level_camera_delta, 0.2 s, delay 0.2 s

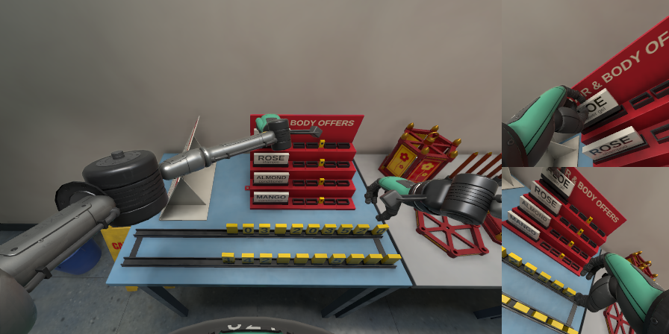R 329 463 296, 0 100 1, 0 -1 100, 35, tips 15 22 124, 23 72 125, 6 72 125, -10 40 66, -21 39 60. L 70 441 570, -3 92 38, 7 38 -92, 0, tips 19 -60 114, 22 -79 127, 6 -36 72, -10 -40 66, -22 -39 60. Base. Head 0 46. Camera 669, 0 72 69, 100 0 0

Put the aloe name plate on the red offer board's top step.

R500500500500500500499t500500500m501500500r500500500l500500501 L498501500500500500500t501490493i499507499m500501500r500499499l500500500 B500500500
